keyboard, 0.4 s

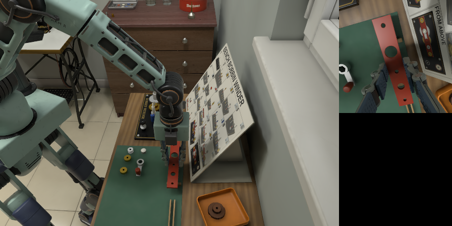R -12 656 505, 0 100 0, 100 0 -7, 31. Base. Camera 1512, -3 67 74, 100 4 0

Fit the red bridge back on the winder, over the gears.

> a17 r34 w77 x31
